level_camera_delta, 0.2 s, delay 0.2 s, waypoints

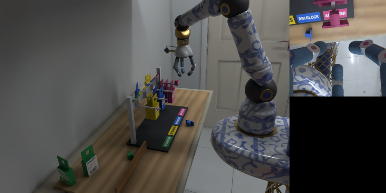R 174 414 1148, 3 100 2, 85 -4 53, 37, tips 0 -26 147, 23 13 146, -23 13 147. Base. Camera 673, -3 42 91, 100 7 0

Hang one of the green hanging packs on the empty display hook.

R500500500500500500501t500500499i500500501m501500499 B500463500
